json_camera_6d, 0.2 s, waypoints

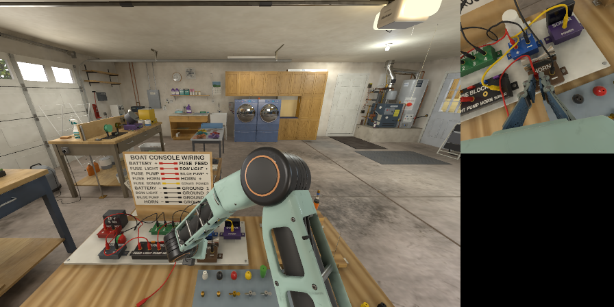R -119 402 688, 9 54 84, 99 4 -13, 10. Base. Camera 681, 0 -94 -34
{"arm": {"position": [-0.119, 0.402, 0.688], "rotation": [0.108, -0.840, 0.531, 0.990, 0.045, -0.130], "gripper": 0.010}, "base": [0.000, 0.000, 0.000]}

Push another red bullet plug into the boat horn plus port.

{"arm": {"position": [-0.118, 0.400, 0.689], "rotation": [0.108, -0.840, 0.531, 0.990, 0.045, -0.131], "gripper": 0.026}, "base": [0.000, 0.000, 0.000]}
